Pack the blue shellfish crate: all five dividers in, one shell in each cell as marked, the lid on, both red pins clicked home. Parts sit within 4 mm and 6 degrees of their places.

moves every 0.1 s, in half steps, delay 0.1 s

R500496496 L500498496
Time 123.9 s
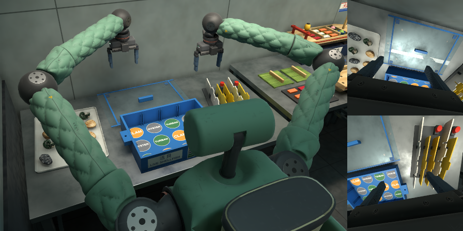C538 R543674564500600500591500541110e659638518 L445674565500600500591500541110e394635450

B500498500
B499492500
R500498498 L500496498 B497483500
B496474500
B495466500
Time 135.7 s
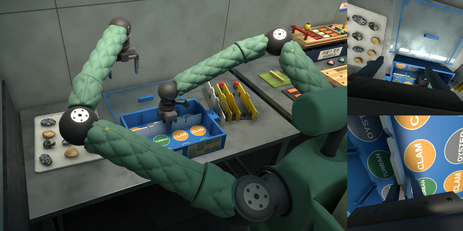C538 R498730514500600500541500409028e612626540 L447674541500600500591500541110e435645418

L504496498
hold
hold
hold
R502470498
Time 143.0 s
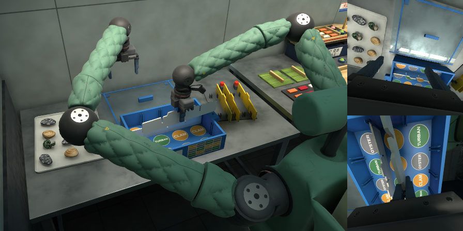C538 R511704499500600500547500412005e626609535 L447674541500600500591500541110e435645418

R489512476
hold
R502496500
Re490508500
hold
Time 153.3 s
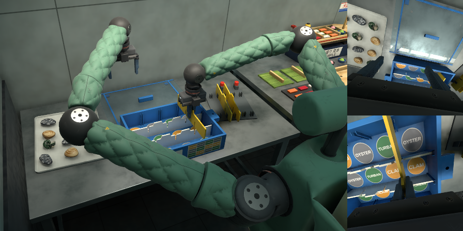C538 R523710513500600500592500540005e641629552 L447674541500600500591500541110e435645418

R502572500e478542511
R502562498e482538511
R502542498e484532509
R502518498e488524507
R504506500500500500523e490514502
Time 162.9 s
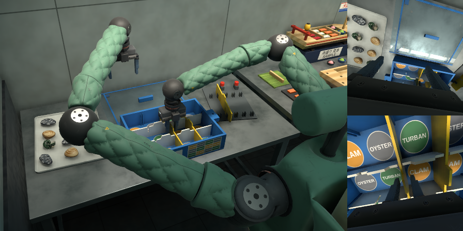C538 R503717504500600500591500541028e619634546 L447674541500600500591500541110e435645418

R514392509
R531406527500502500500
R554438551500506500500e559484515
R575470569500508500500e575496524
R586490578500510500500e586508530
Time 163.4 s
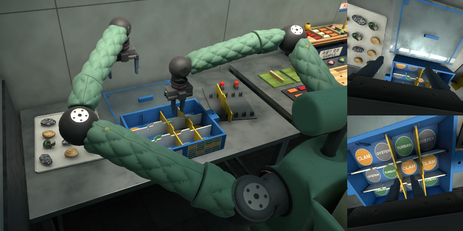C538 R512698513500600500593500538028e633625548 L447674541500600500591500541110e435645418

R588496580500510500500e586516530
R584500578500510500500e583520528
R586506578500510500500e583522526
R588510580500510498500e583524524
R588510578500510498500e583526520
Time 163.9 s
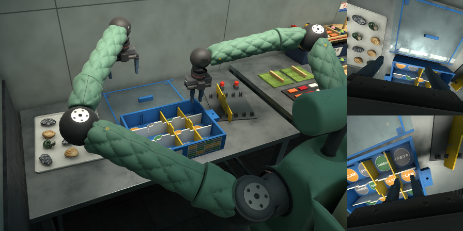C538 R532699532499600500595501530028e654627553 L447674541500600500591500541110e435645418

R586512578500510500500e579528516
R586514580502510500500e581528514
R584516578502510500500e575526510
R584518578500512500500
R584522576500512500500
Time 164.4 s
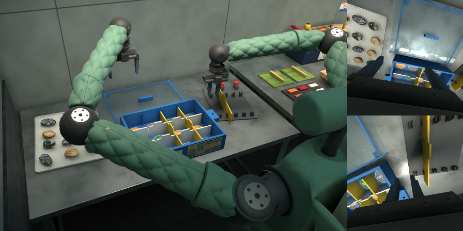C538 R554703552500600500598500521028e677632556 L447674541500600500591500541110e435645418

R582524574500510500500
R565526557500506500500e546528504
R546526540500504498500
R523514519
hold
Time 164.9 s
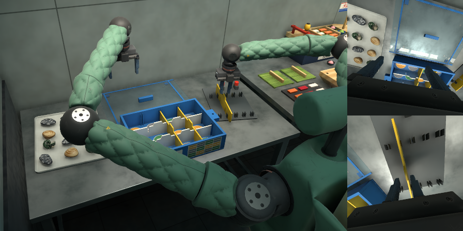C538 R570710567500600499599500515028e695638557 L447674541500600500591500541110e434646418

hold
hold
R504534500
R504570500
R504584500e485542517
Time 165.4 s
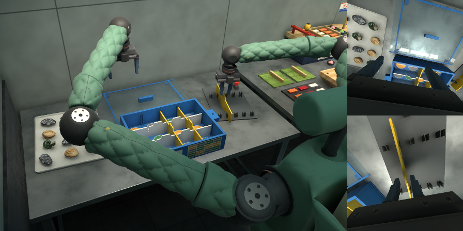C538 R570715567501600500599500515028e695639557 L447674541500600500591500541110e435646418

R502568500502500502472
R502538498502500502500
R502514496
R502500498
hold
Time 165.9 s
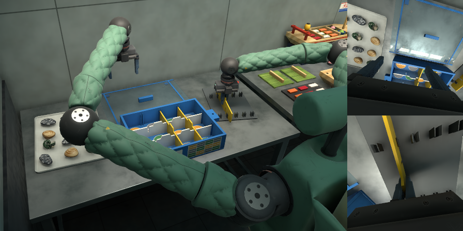C538 R570727567500600500599500515005e694646559 L447674541500600500591500541110e435646418

hold
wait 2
R502472500
R502442500
R494412492e488470493
R483404479e476460491
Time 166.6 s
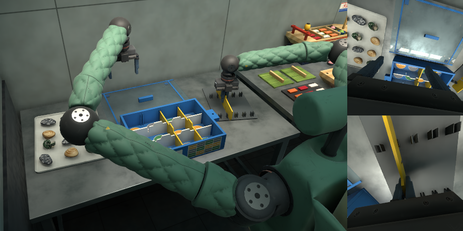C538 R570720568500600500599500515005e695642558 L447674541500600500591500541110e434646418

R456412458500496500500e448460494
R433440441500494500500e424472500
R417462432500492500500e406480502
R413470428500492500500e402482501
R416478426500492500500e400486499
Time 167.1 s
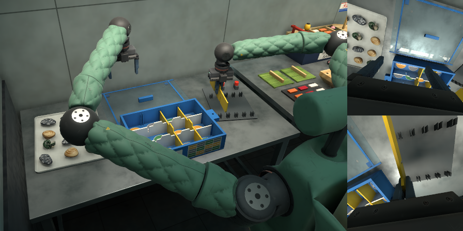C538 R554704555500600500598500519005e678632557 L447674541500600500591500541110e435646418

R416480422500492502500e398490497
R416484424500492502500e398494495
R414488426500492502500e393498491
R412490426500492500500e391500487
R414492424500492500500e391502483
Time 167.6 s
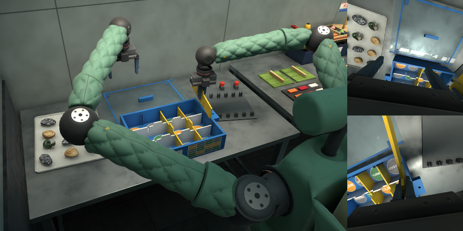C538 R532700536500600501597500526005e653628554 L447674541500600500591500541110e435645418

R412494424500492502500e391504479
R412496422500492502500e393508477
R416496426500492500500e393510473
R416498426500492500500e392512469
R414500424500492502500e394514465
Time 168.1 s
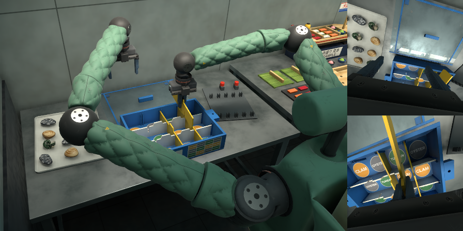C538 R511700519501600500595499532005e633627548 L447674541500600500591500541110e435645418

R412504424500490502500e394520463
R414506424500490502500e394524459
R419510428500492500500e398526457
R435514443e418526464
R454514460500498502500e437526473
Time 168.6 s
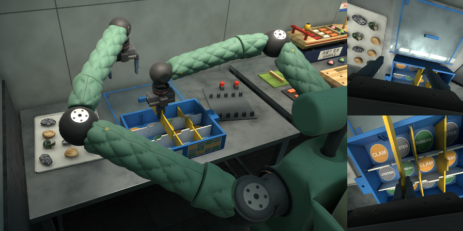C538 R486702498501600500592499540005e604629536 L447674541500600500591500541110e435645418

R477508479e465522488
R496500492e482516495
hold
hold
R500510498500498500500
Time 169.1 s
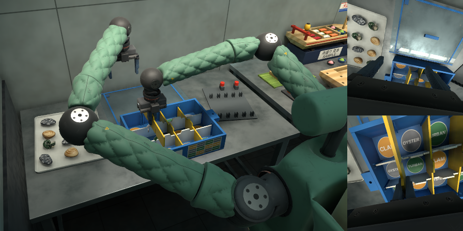C538 R482704495500600500592500540005e601630534 L447674541500600500591500541110e435645418

R500528496
R500546498
R502556500
R504566498
R502570498e480546507
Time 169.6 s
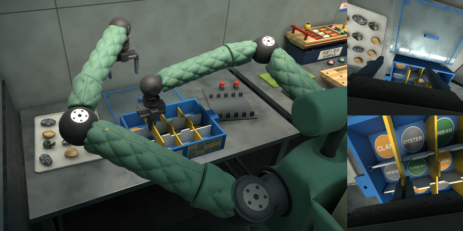C538 R481713494501600500591499541005e599635535 L447674541500600500591500541110e435645418

R502558498e482538505
R504540498e484532503
R504520498e488526503
R504508500500500500523e490520500
hold
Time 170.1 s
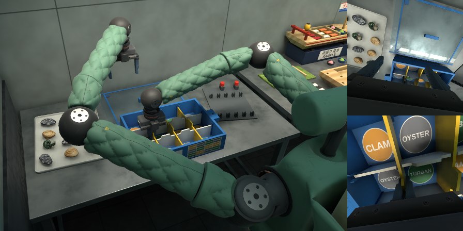C538 R481727494500600500591500541005e597641537 L447674541500600500591500541110e435645418

hold
hold
hold
hold
R502496498 Le504494508
Le508478504
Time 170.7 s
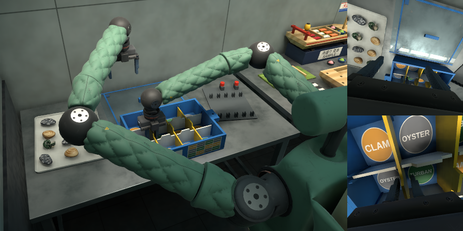C538 R481727494500600500591500541028e597641537 L447674541500600500591500541110e435645418

Le514460501
Le516458501
Le518456503
Le518460505
Le520456505
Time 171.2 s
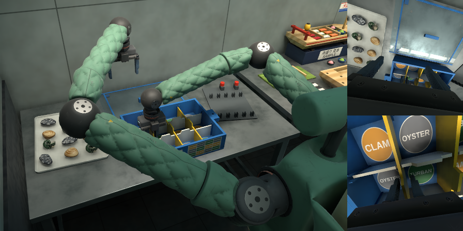C538 R481727494500600500591500541028e597641537 L447674541500600500591500541110e439632415

Le520458507
Le522456509
Le521466511
hold
hold
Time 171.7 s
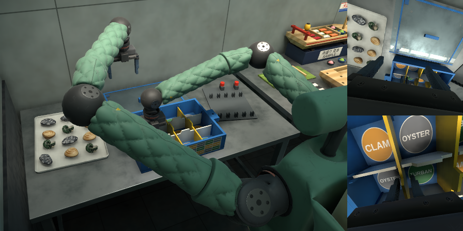C538 R481727494500600500591500541028e597641537 L447674541500600500591500541110e443622414

hold
hold
hold
R504468500 L488508491500486500460e488526507
R502438500 L471522481500472500460e478542497
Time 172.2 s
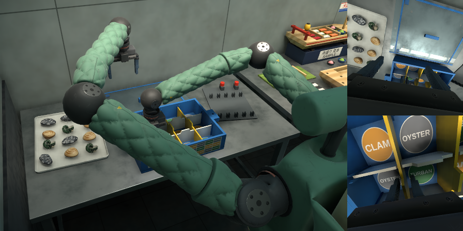C538 R481727494500600500591500541028e597640537 L447674541500600500591500541110e443623414

R502406500 L451542470500456500460
R506396502 L440554467500448500461
R525406529 L436562465500442502500e469562481
R549434560500500500516 L436566465500440502500
R566464583e568496539 L436570467500440500500
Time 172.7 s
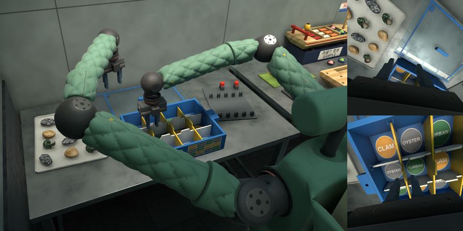C538 R484705498500600501591500541028e606631538 L433687533500600500565500576058e435635406

R574480591e574504543 L436570467500440500500e475562483
R576490591e574510543 L438570465500442502500e475566483
R576496593e574516543 L436578463500440502500e481556485
R574498591e572518539 L440578467502442500500e488538491
R576498593e574522537 L444578469502444500500e486548493
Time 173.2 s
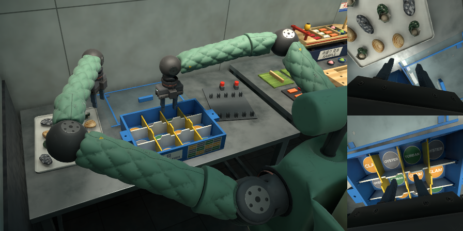C538 R502702521500600500591500541044e628630549 L416707525500600500517500599058e430647398

R574500591e570522533 L459564476500462502500e486554501
R574502593e567524529 L475550483500478502500
R577504594e569524527 L490528490500490500500
R578504592e567526525
R578504592e563524521 L502494500
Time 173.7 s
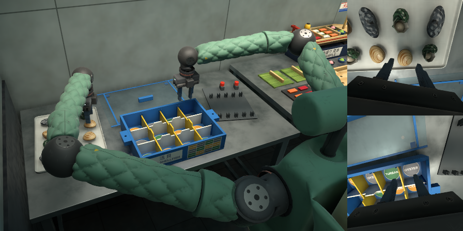C538 R519703543500600500591500541044e646633555 L407721521500600500492500600058e428655395

R576506593
R574506591
R572506591
R572508591e553526512
R576510593e551524510
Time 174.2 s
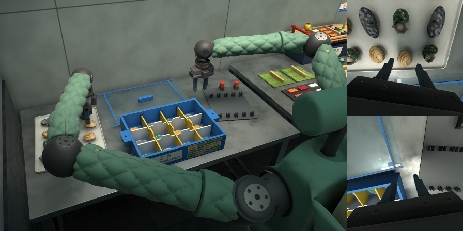C538 R540705569500600500591500541044e669639559 L407721521500600500492500600058e428655395

R576508593e548524508
R576510591e542528508
R574512591e538532508
R574514591e534534508
R574516591e530530507
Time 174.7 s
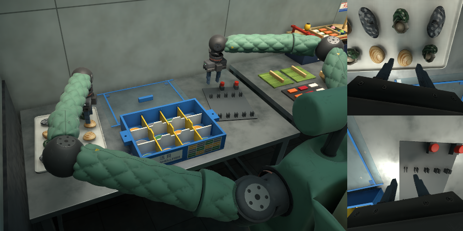C538 R559709593500600500591500541044e684644561 L407721521500600500492500600058e428655395

R572518589e526528505
R557518569
R542520550
R523512525
hold
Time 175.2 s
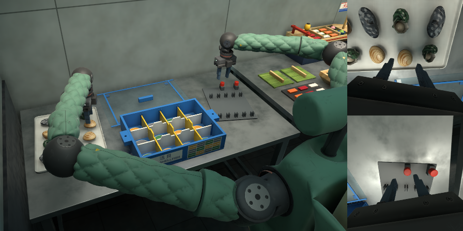C538 R573713610500600500591500541044e691649561 L407721521500600500492500600058e428655395

R502496500
hold
L504500500
L504520498
L506542498500500500496
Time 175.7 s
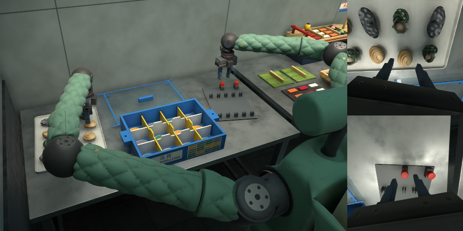C538 R574714611500600500591500541044e691649561 L407721521500600500492500600058e428655395

L504548496
L502538498
L502522498500500500496
L502508498
L502498498500500502496
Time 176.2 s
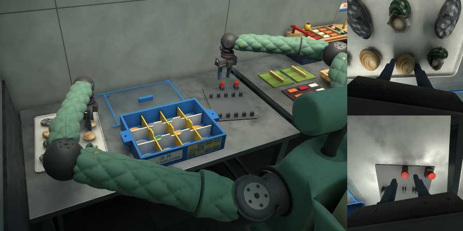C538 R574714611500600500591500541044e691649561 L408731521500600500492500600050e427659396

hold
L502496498500500500496
hold
L502490500
L504468500e505486518
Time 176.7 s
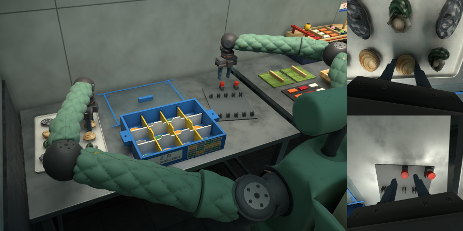C538 R574714611500600500591500541044e691649561 L408732521500600500492500600047e427659396

L508442500500502500500
R504496498 L526420499500508500500
L550414498500518500500
L570428497500536500500e506476506
L582448498500552500500
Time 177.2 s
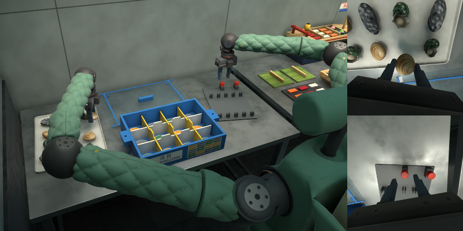C538 R574714611500600500591500541044e691649561 L412718521500600500498500600047e428655394

L590462498500562500500
L590470498500562500500
L592474498500562500500e503494518
L592478498500560500500e505488522
L598480497498562500500e505488526
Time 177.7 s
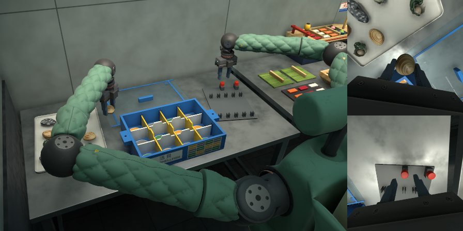C538 R574714611500600500591500541044e691649561 L436708520499600501553500585047e429651393

L596484497498562500500e505490530
L594484498500562498500e505490530
L598486497500562498500
L596488497500560500500
L596490497500560500500
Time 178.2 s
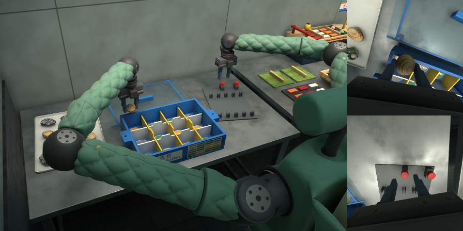C538 R574714611500600500591500541044e691649561 L461705519500600500589500545047e430648397

L598490497500562500500e508490542
L598494497500562498500e510488546
L598494497500562498500e510490548
L600496497500562500500e513492555
L600496497500562500500e513492557
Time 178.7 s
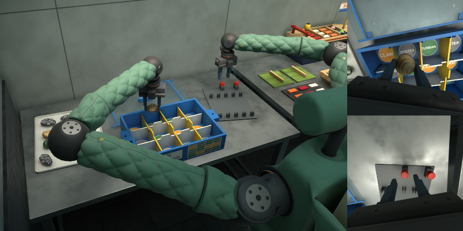C538 R574714611500600500591500541044e691649561 L485704519500600500600500490047e432645405

L600496497500562500500e515492559
L598498497500562500500e517492561
L600500497500562500500e519494565
L596502497500560498500e519496565
L596504497500560498500e521498569
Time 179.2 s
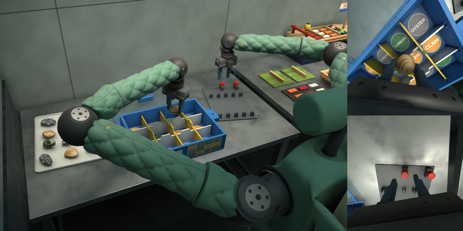C538 R574714611500600500591500541044e691649561 L508704519500600500582501443047e435643415

L594504498500560500500e523498571
L592508498500558500500e525502573
L578512498500542500500e521506563
L560516497500522500500e518506551
L532508496500508498500e509506530
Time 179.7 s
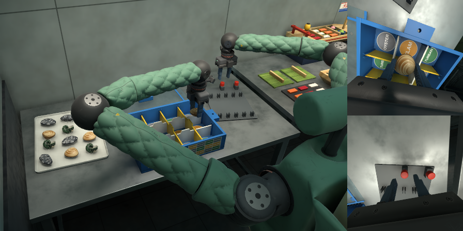C538 R574714611500600500591500541044e691649561 L532708518500600500544500410047e441641432

hold
hold
hold
hold
hold
